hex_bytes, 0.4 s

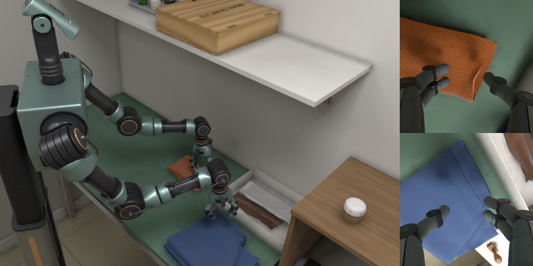R 128 1091 1006, 12 99 10, 97 -14 19, 50, tips 0 -34 145, 12 33 147, -12 33 146. L 62 1177 1360, 7 99 -7, 82 -10 -56, 51, tips 0 34 145, 12 -33 147, -12 -33 147. Base. Camera 1243, 2 58 81, 100 -4 0

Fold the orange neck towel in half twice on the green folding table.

8008008008008008009A08008008008008008008008008007EE80662F7376787A8984800800800800800800800800800800800800
